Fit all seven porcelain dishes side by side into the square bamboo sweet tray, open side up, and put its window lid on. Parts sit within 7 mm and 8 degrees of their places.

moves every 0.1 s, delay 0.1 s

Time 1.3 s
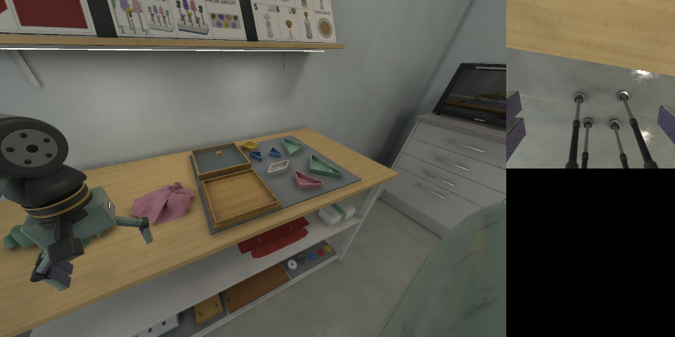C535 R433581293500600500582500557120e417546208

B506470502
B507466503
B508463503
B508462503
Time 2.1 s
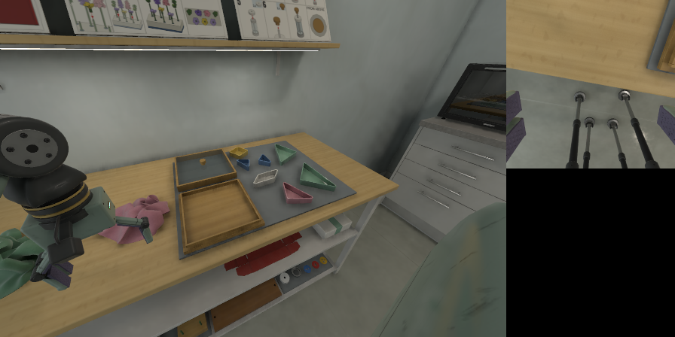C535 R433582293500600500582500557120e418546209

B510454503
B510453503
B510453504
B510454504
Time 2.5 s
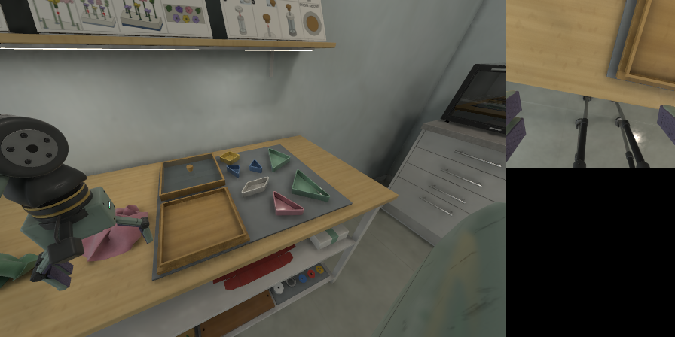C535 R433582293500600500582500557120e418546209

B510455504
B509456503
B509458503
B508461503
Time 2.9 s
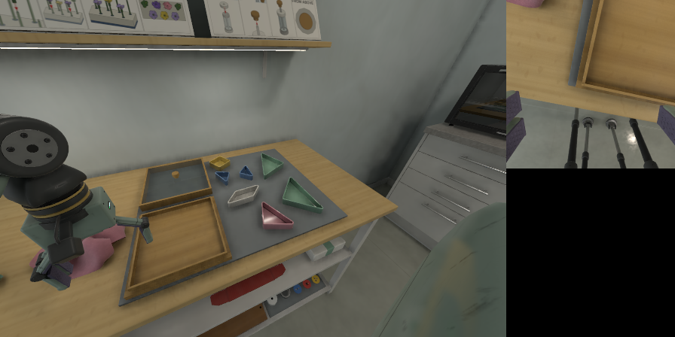C535 R433581293500600500582500557120e415546207

B508464503
B507467503
B506470503
B505472503
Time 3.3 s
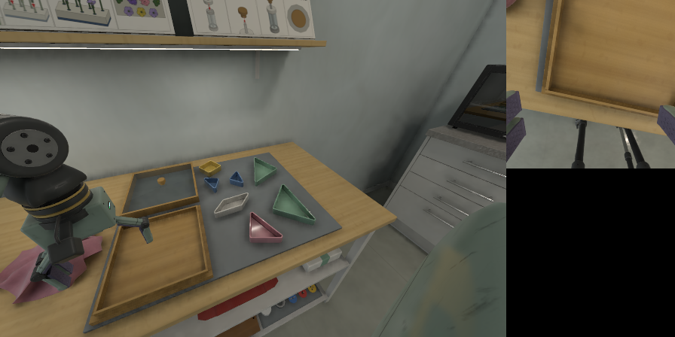C535 R433581293500600500582500557120e417546208

B505477502
B504481501
B503485501
B502489501
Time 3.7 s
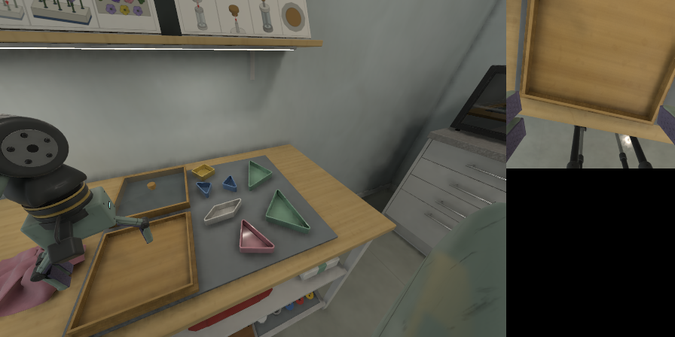C535 R433582293500600500582500557120e416546208

B501494501
hold
hold
hold
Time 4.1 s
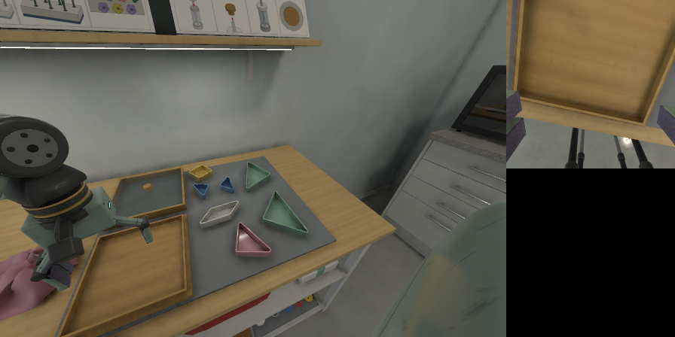C535 R433581293500600500582500557120e416546208

hold
R508500503500500500460
R517500507500499500460
R530500513500498500460
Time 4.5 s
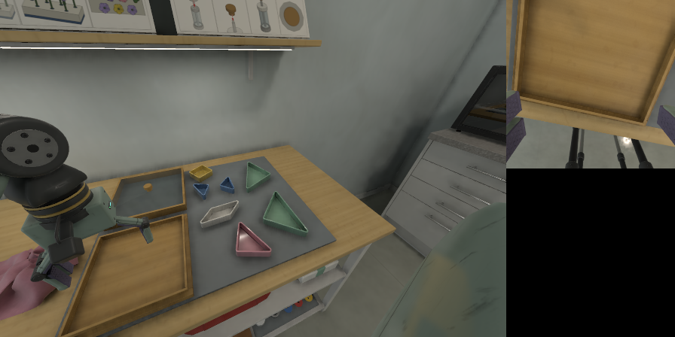C535 R435581293500600500582500557118e416545209

R539500517500497500460e502479523
R547500520500497500460e498483534
R553500522500497500460e493489546
R555500524500497499460e489499558
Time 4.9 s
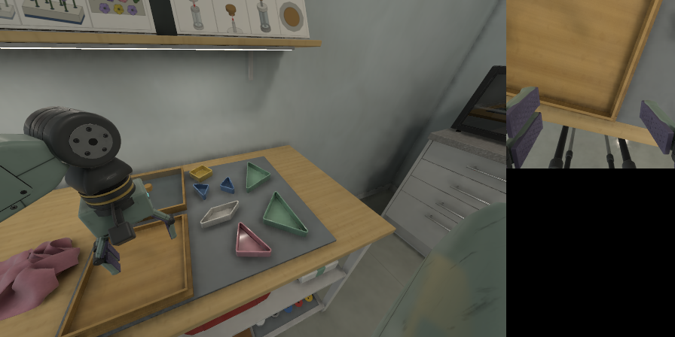C535 R451581301499600500580501560085e415538223

R555500524500497499460e491502565
R556500524500497499460e496503568
R555500524500496499460e502504572
R554500524501496499464e508503570
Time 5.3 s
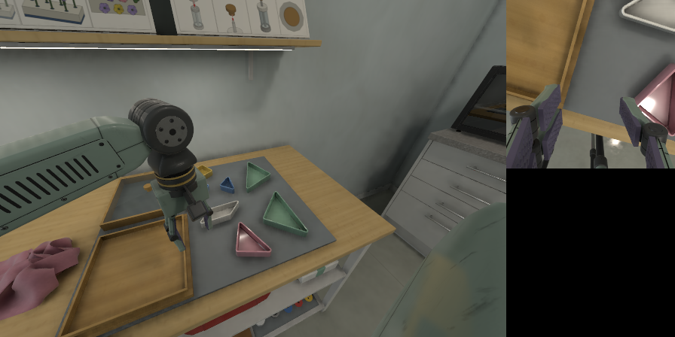C535 R476581312499600499576501565044e413538250

R555502524501497499500e515503571
R551510522500497499500e518508566
R546520519500497499500e519512558
R534531515501497499500e514512540
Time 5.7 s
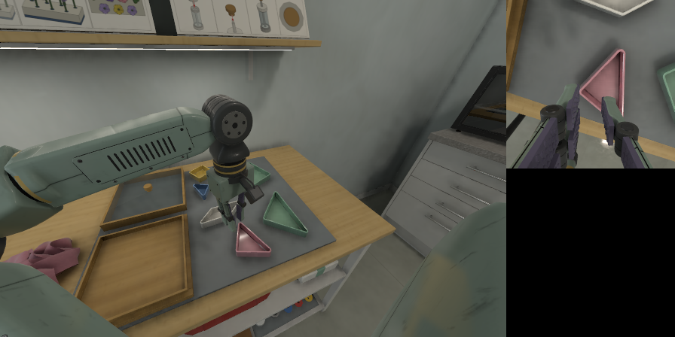C535 R496584320500600499574501568017e420541278

R520536509501497500500e506518527
R509532504e499527521
R503524501e496523512
R500512501501499499500
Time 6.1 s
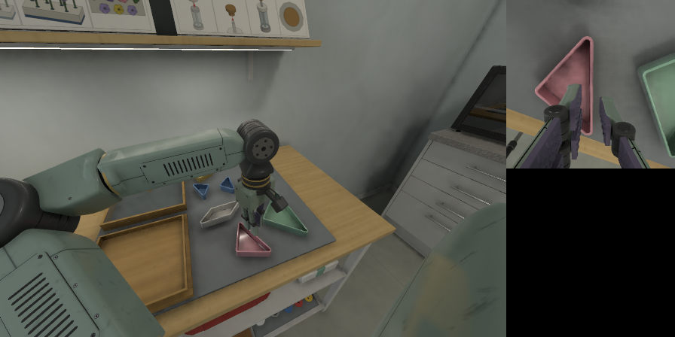C535 R503597323499600499571501570017e422549287

hold
hold
hold
R500505499
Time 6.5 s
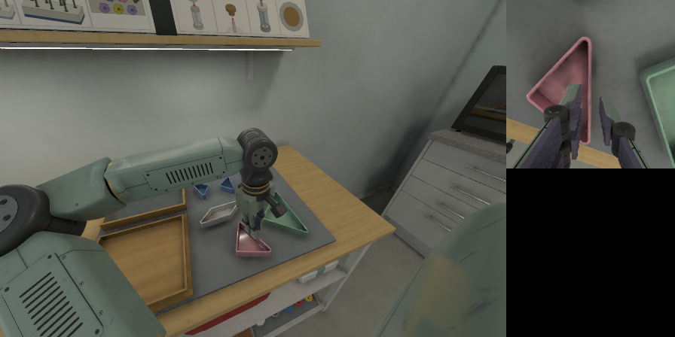C535 R503599323500600500571500571017e421549287

R499511499
R499516499
R500517500
R500514500
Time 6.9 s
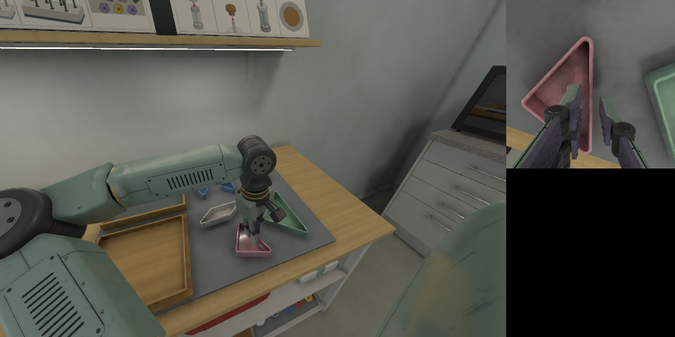C535 R503605323500600500571500571017e420552287

R500510500
hold
hold
hold
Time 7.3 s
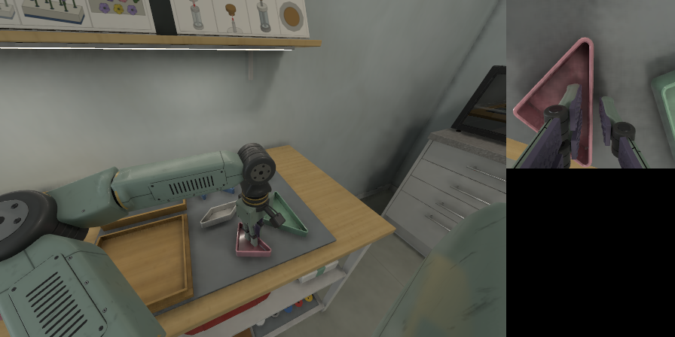C535 R503607323500600500571500571017e420553288

R500500500500500500483
hold
hold
hold
hold
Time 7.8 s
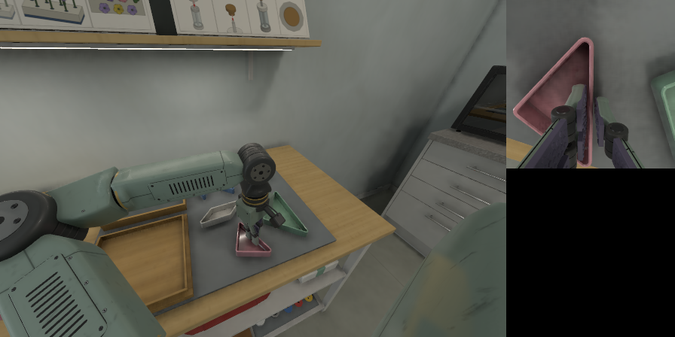C535 R503607323500600500571500571003e420553288

hold
hold
hold
R500497500
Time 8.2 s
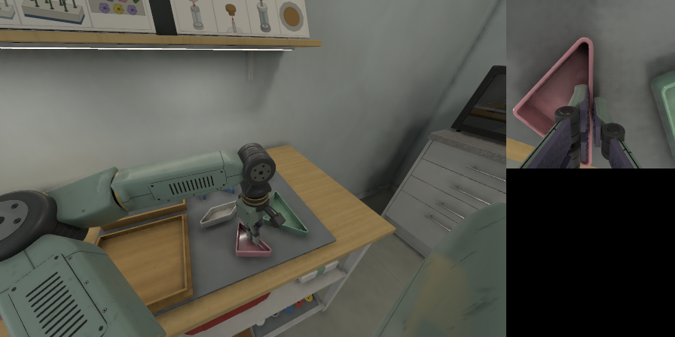C535 R503607323500600500571500571003e420553288

R500491500
R500484500
R500478500
R497475499499495500500
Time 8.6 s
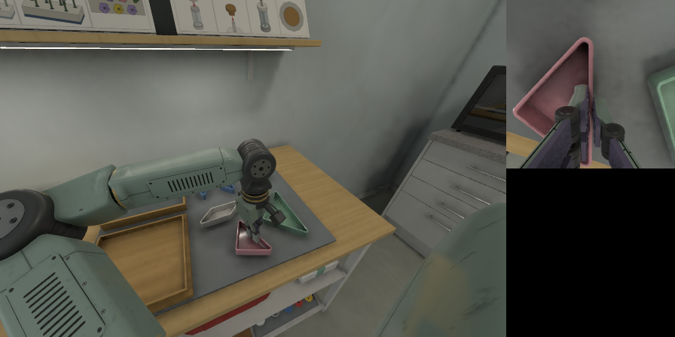C535 R503603323500600500571500571003e421550287

R491476496499486500500
R481482492500477500500
R470488487500470500500
R463494483500466500500
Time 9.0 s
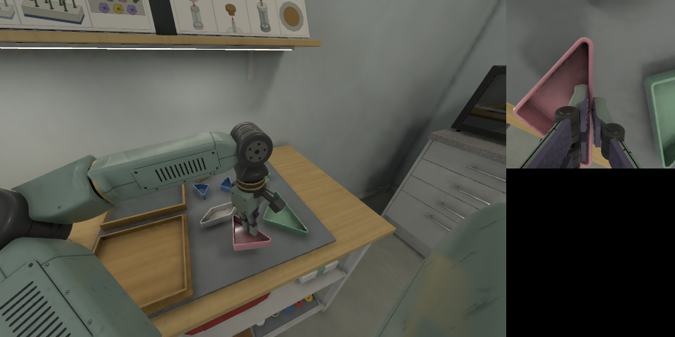C535 R496594320501600500547500588003e417546276

R462497483499465501500
R462499483499465501500
R461500483499465501500
R461500482500466500500
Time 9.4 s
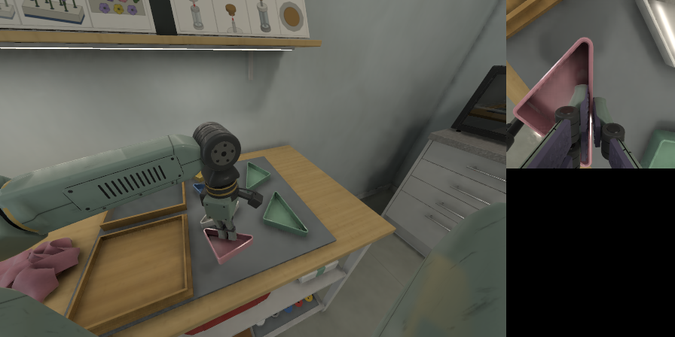C535 R480593313500600500499500600003e411544255

R461500482500465500500
R461500482500465500500
R461500483499465501500
R462500483499466501500e508494452
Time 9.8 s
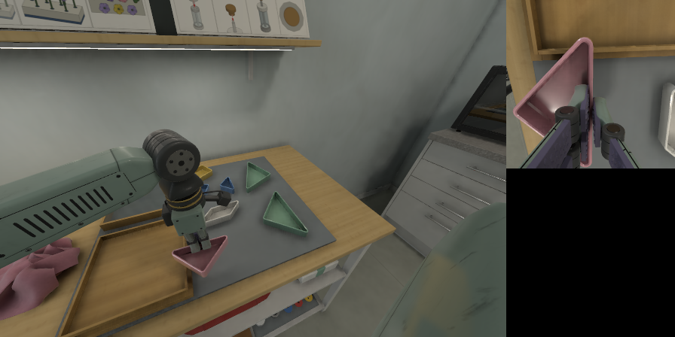C535 R464593305501600500451500587003e410544233

R461501483499465501500e509497454
R464504483500466500500e503511463
R469508486500470500500e500516472
R478512491500477500500e502509480
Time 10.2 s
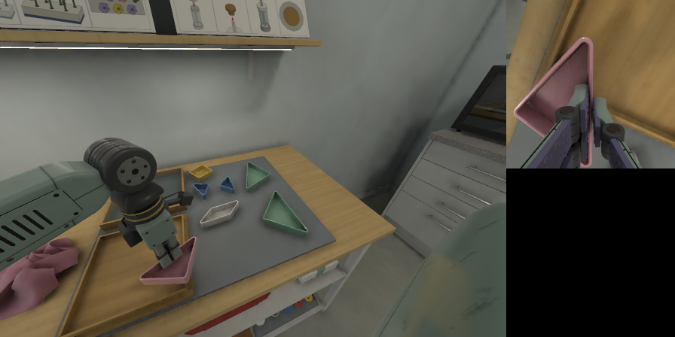C535 R451595299501600500419500559003e412547217

R487512494499483501500e503502488
R495509497499490501500e502499494
R499504500500496500500
R500501500
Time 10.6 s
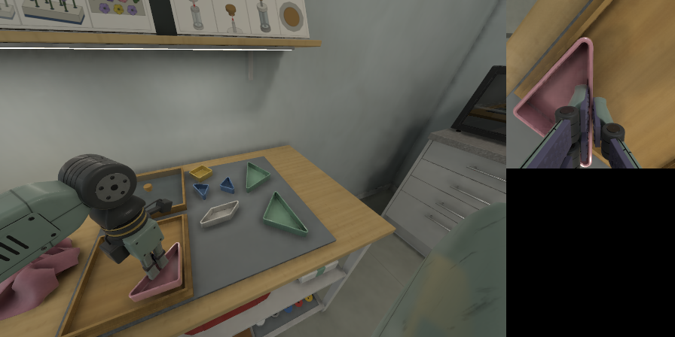C535 R446599297500600500409500540003e413547213

hold
hold
R500501500
R500502500
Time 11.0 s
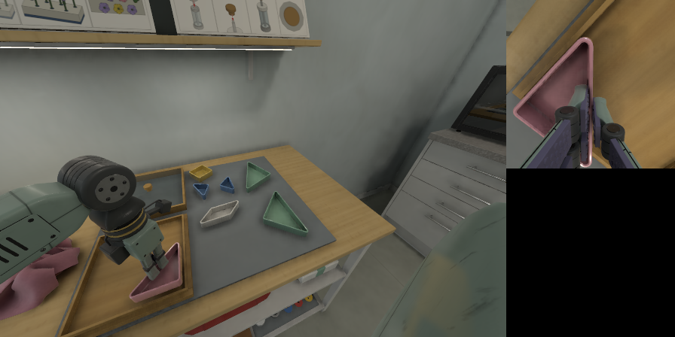C535 R446599297500600500409500540003e413548213

R500504500
R500505500
R500505500
R500505500
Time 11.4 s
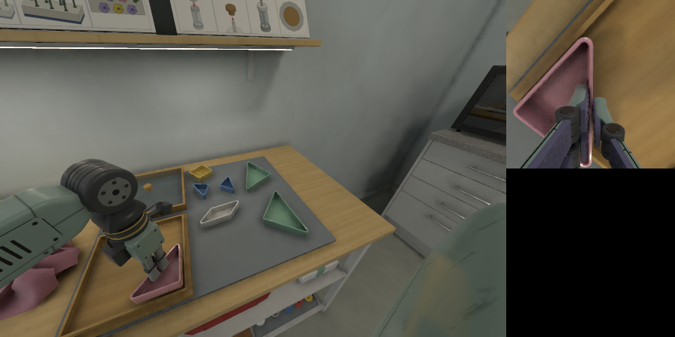C535 R446601297500600500409500541003e413548213

R500505500
R500506500
R500506500
R500506500
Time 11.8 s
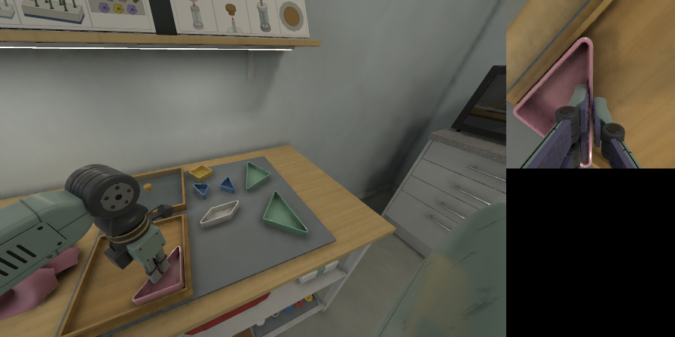C535 R446604297500600500409500541003e412549213

R500506500
R500505500
R500503500
hold
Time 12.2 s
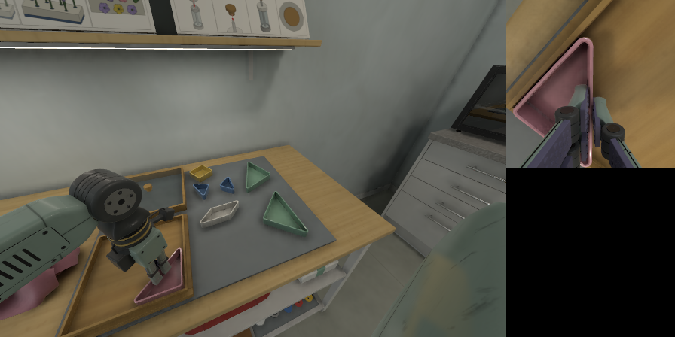C535 R446605297500600500409500541003e412550213

R500500500
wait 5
R500500500500500500511
hold
hold
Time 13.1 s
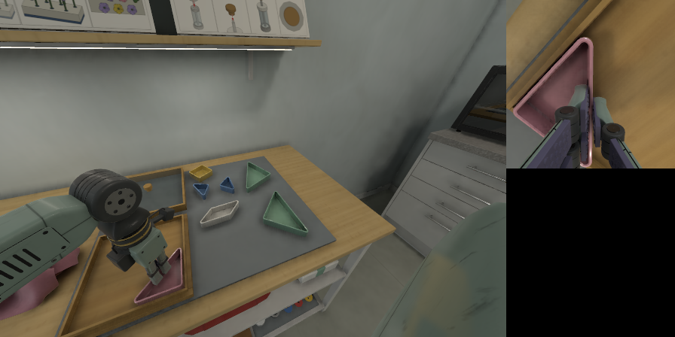C535 R446605297500600500409500541008e412550213

hold
R500499500
R500491500
R501482500500501500500
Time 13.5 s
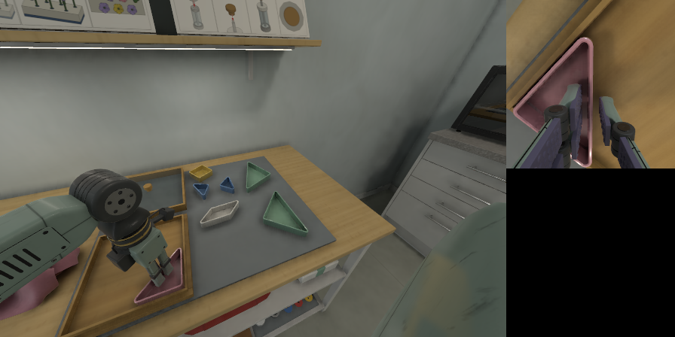C535 R446604297500600500409500541017e412550213

R511479505500508500500
R523481511500516500500
R538487519500524501500
R549494524500529500500
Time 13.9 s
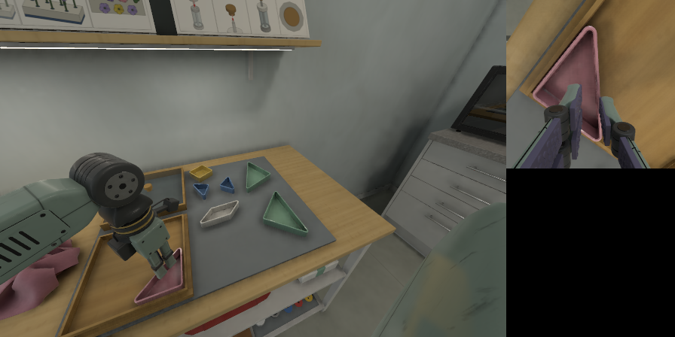C535 R455596301500600500419500558017e411546223

R556499527500531500500e494495569
R557501527500532500500e496506580
R555501526500532499500e503508579
R555501527500532499500
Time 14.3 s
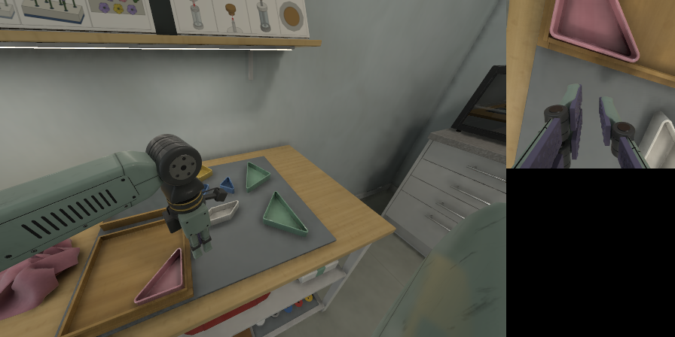C535 R475596311499600500447500585017e410546253

R557500527500532499500
R556500526500531499500
R556500527501531499500
R555500527501531499500
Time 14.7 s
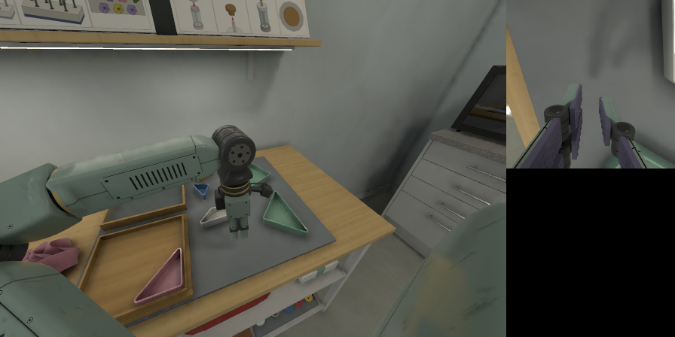C535 R501596323500600499496501600017e421544283

R550502524501528499500
R543504521501524499500
R531506515501519499500
R519508510501513500500
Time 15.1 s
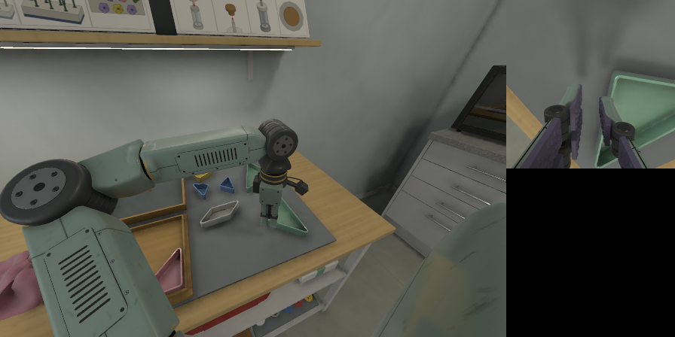C535 R518597331500600499529501596017e435545301

R508507505500507500500
R502503503
hold
hold
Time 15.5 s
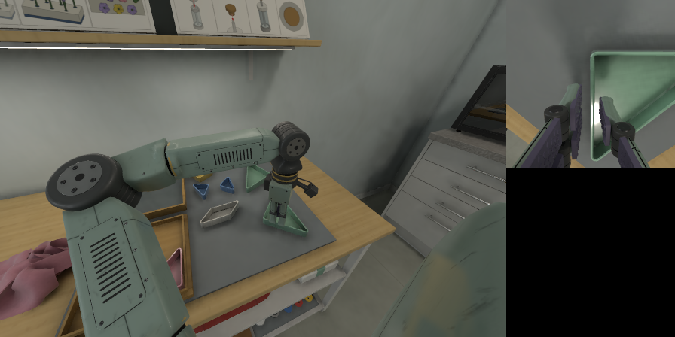C535 R521599333499600499537501593017e437547303

R500505500
R500511500
R500515500
R500516500
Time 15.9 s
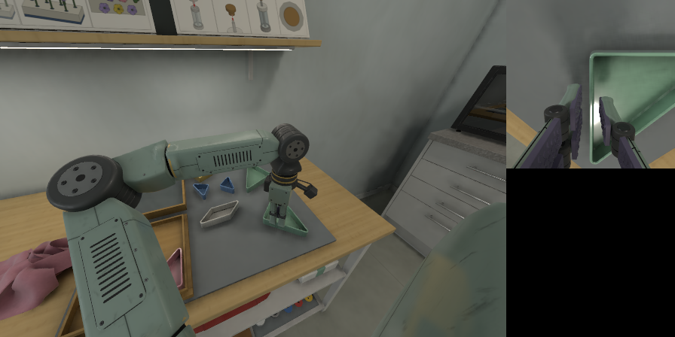C535 R521603333499600499537501593017e436548304

R500514500
R500510500
R500505500
hold
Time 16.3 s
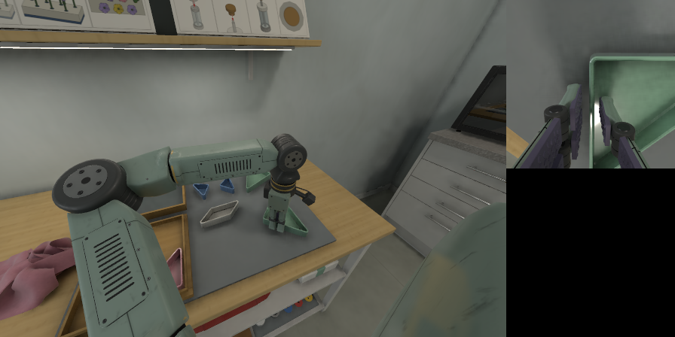C535 R521607333500600499537501593017e436550304

hold
hold
R500499500501500499483
hold
R500500500500500500500
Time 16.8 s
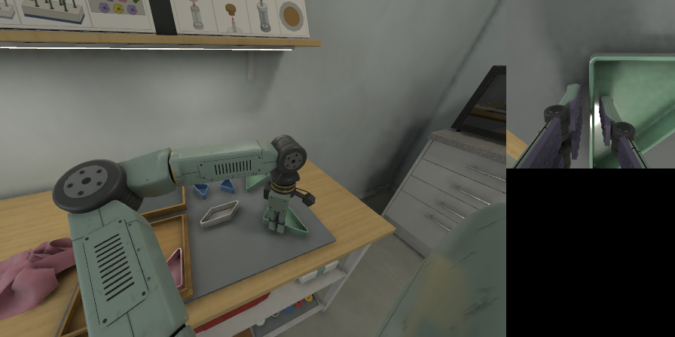C535 R521607333500600500537499593013e435550304

hold
hold
hold
hold
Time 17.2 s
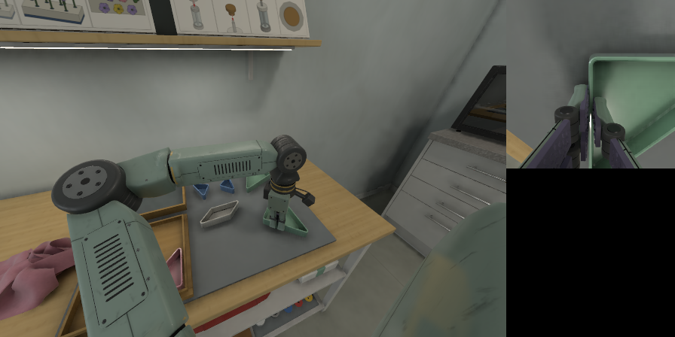C535 R521607333500600500537500593003e436550304

hold
R500497500
R500491500
R500484500
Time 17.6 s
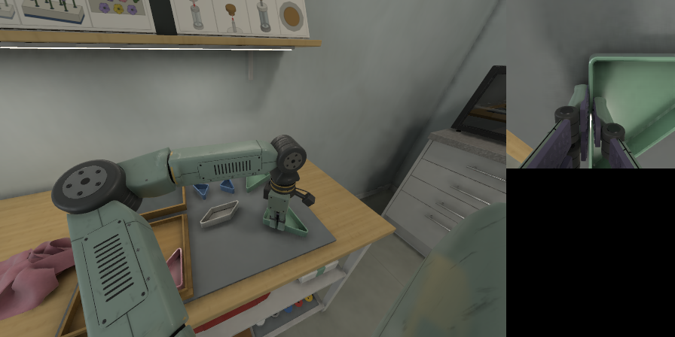C535 R521606333500600500537500593003e436550304

R500477500
R494475499500496500500
R484474498501489500500
R468480495500481500500
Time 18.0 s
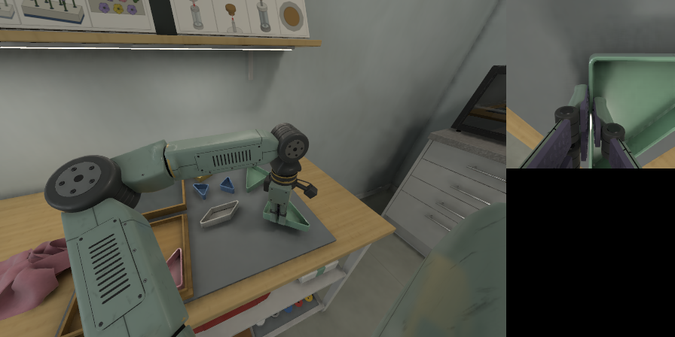C535 R520597333500600500534500594003e434545300

R453489491500476500500
R444496490500474500500
R440498489500472500500
R440499489500472500500
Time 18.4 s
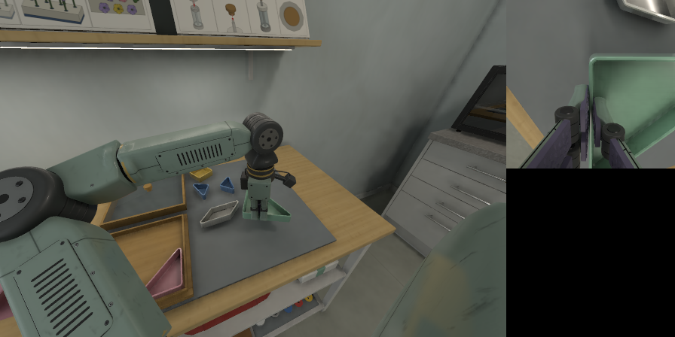C535 R497593329501600500494500600003e420544282

R442500490500473500500
R441500490500472501500
R440500490500472501500
R442499490500473501500
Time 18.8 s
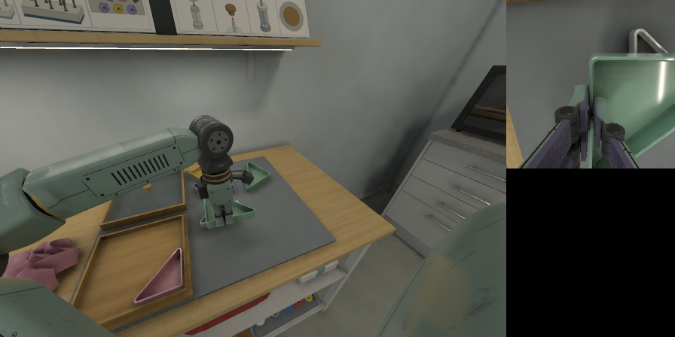C535 R476593325501600500461500592003e411546260

R440500490500472501500
R441500489500472500500
R441500489500473500500
R445502490500474501500
